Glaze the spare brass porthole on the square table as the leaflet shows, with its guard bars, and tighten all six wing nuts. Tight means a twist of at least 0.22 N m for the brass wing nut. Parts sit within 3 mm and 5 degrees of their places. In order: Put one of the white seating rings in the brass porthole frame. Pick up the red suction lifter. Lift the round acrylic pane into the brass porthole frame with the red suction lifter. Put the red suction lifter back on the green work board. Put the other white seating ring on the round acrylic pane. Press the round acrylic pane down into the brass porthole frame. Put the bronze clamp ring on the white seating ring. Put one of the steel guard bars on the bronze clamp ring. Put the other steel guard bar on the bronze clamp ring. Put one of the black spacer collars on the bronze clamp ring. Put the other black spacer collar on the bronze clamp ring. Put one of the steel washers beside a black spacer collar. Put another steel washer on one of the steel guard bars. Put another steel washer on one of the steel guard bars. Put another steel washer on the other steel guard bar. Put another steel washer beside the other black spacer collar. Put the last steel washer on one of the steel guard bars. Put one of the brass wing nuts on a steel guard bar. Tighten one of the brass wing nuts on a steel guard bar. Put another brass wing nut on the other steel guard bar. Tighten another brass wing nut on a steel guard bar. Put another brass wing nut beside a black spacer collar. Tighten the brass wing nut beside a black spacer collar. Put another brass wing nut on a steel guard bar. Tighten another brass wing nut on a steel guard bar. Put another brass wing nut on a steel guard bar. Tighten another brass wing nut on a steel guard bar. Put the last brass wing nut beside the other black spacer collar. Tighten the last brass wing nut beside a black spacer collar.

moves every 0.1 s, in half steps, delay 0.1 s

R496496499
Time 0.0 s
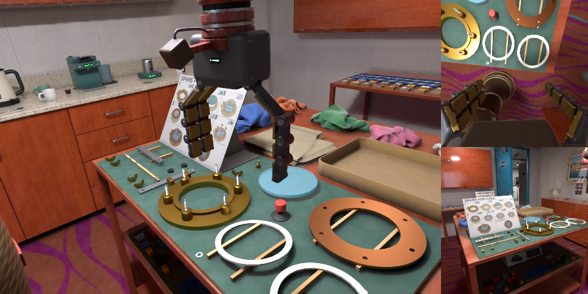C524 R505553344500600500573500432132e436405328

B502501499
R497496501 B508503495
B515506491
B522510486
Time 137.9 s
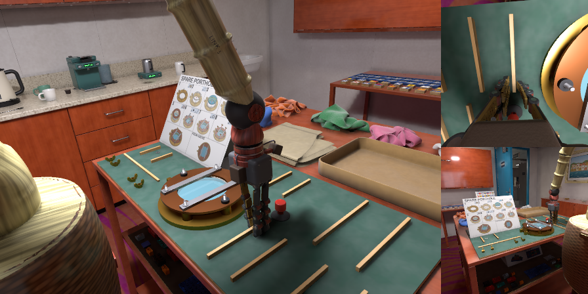C524 R514618395503600496437506578024e463458378

R514500512
R515500510
R513500509
R504496505500498500500
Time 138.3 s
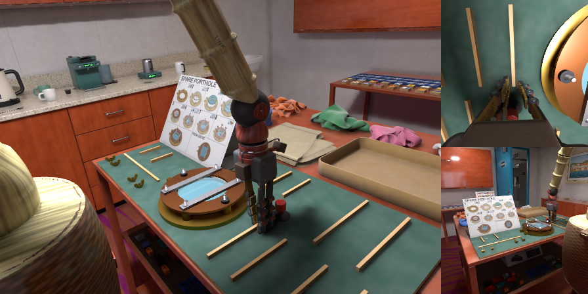C524 R517618397503600496437505578024e464459379

R502488501501494498500
R496482498500478500475
R492472498502454501500
R490470497502430501500
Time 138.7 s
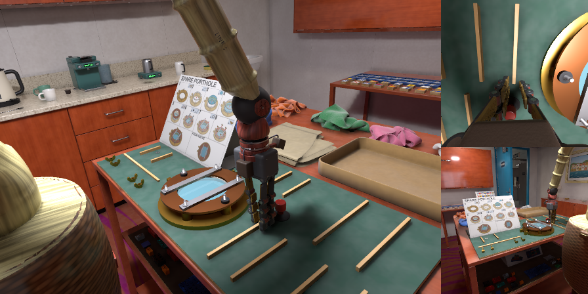C524 R517615398504600496428505569025e463458379

R488472496501410503500
R484478496500400504500
R486478497500396504500
R484480496498396504500
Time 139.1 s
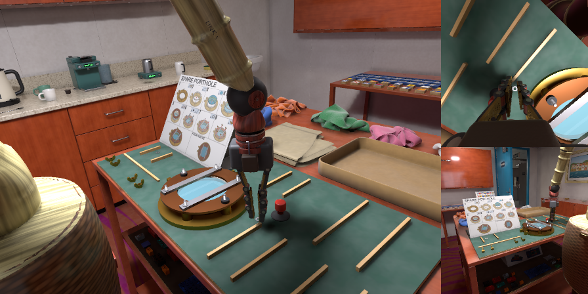C524 R514610397503600500400503499003e459452376

R484480496499396502500
R481480497499396502500
R481480497497396501500
R484482501496396500500
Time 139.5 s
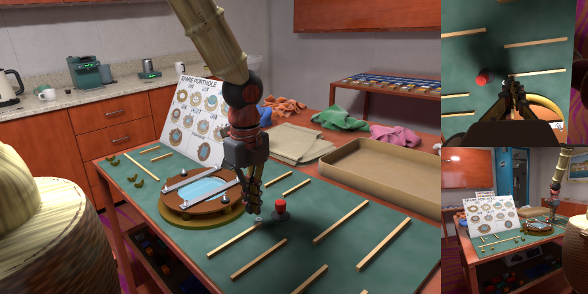C524 R511606397502600500430502429000e456449375

R487486504496396498500
R493490510497396496500
R500494513498396495500
R508498515499396493500
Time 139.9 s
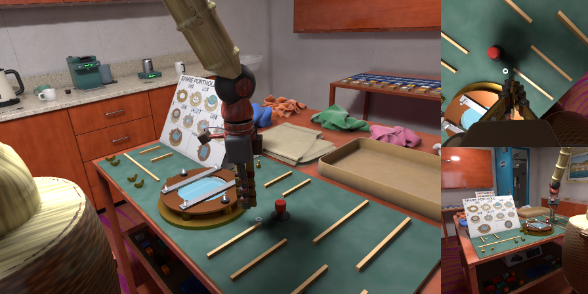C524 R509604398504600500491501400000e453448375

R510502516502396492500
R511506514505402491500
R512506513507410490500
R512504513507416490500
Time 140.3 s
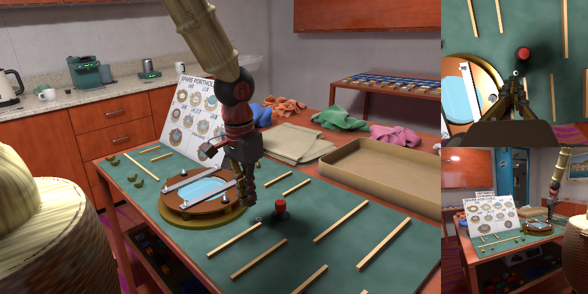C524 R512606402508599508567501426000e454449375

R510502512509424491500
R506504510513428493500
R506504510514430494500
R506506510516428495500
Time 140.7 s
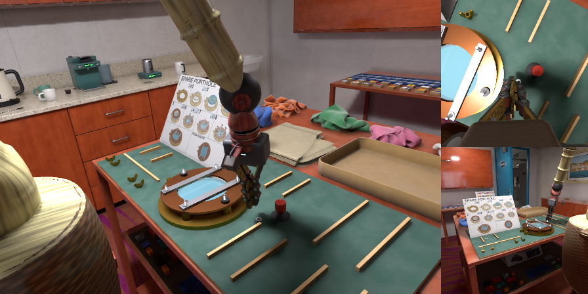C524 R514607405505598520596500472000e455453372

R506506510520426497500
R503506511522424500500
R503508511526420502500
R503508511527422505500
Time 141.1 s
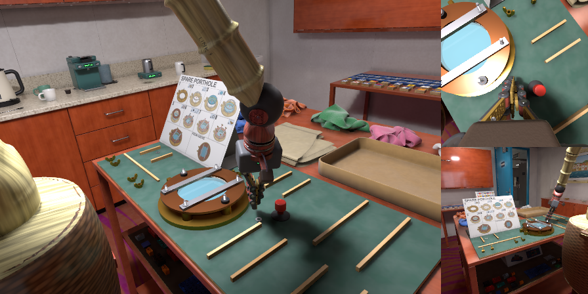C524 R516609408490593535596500528000e461462368

R501506507520440508500
R498502504512464506500
R496500500506484501500
hold
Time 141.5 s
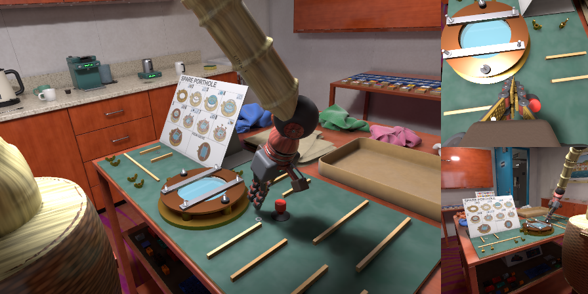C524 R516611409474588539583499556000e468468367

R496496500
hold
hold
R496504500500496500500
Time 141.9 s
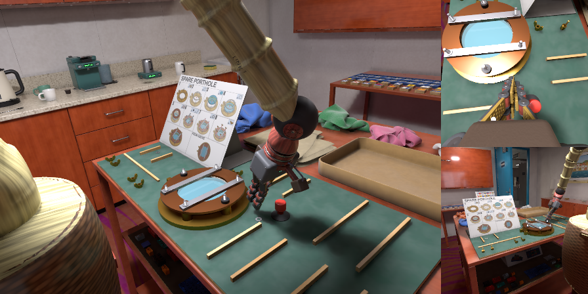C524 R516611409475588539583499556000e468468367

R491510500500492500500
R488518501500492500500
R488522501500492500500
R491520500500494500500
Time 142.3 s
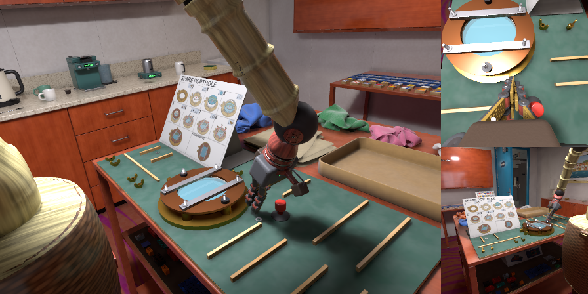C524 R514615409472588538579499561000e470471368

R498512499
R502502496
R506504492
R509504487
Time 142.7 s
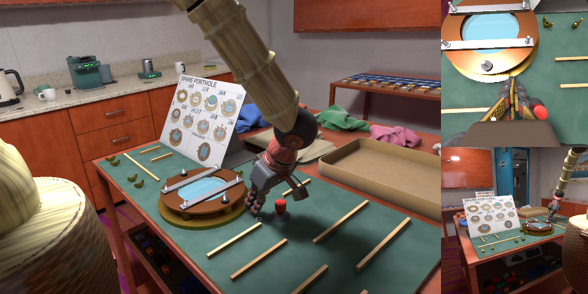C524 R514616409471588538579499562000e471473368

R514504482
R515504479
R515504479
R514504478
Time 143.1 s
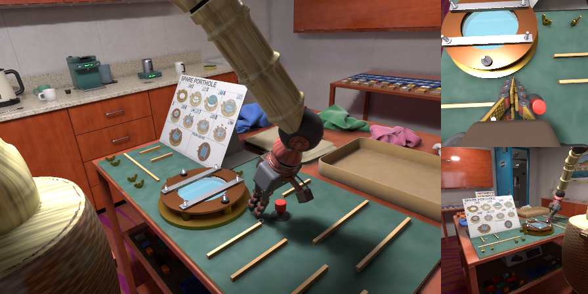C524 R517616406471588538579499562000e472474367

R514504478
R513504480
R512504481
R512504481
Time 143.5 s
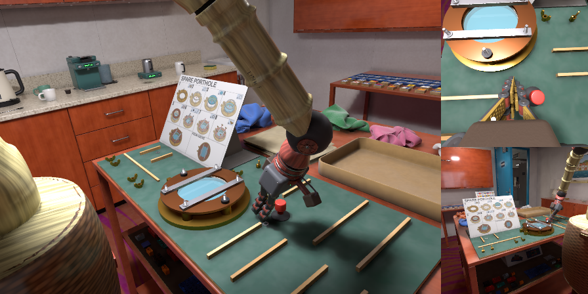C524 R519616403471587539579499562000e474474365

R513504480
R513504480
R513504480
R513504480
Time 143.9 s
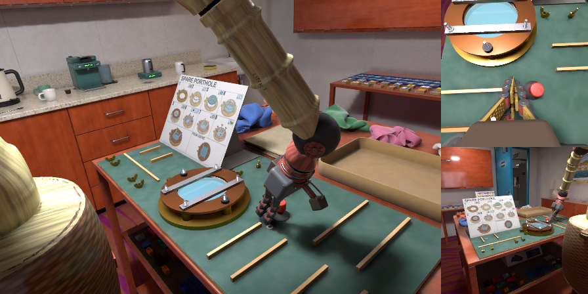C524 R522616400471588538579499562000e475475363

R513504480
R513504480
R513504480498500499500
R513504480
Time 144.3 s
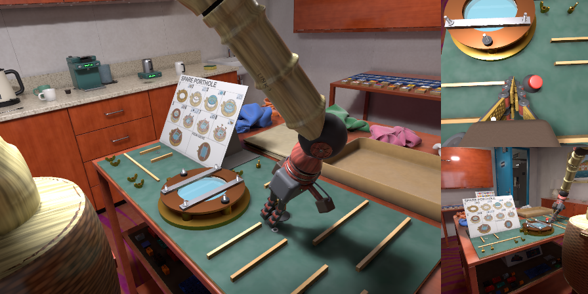C524 R524616397472588537579499562000e476476362

R513504480
R512504481
R512504481
R513504480
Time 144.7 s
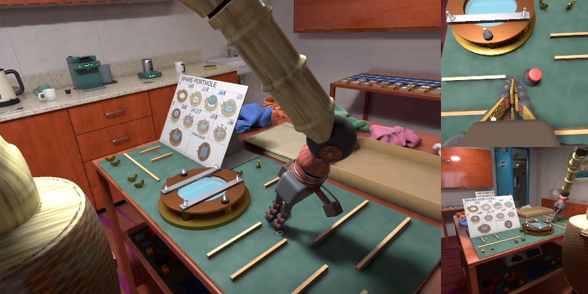C524 R526616394471588538579499562000e477476361

R513504480
R510504480
R509504482
R509504482
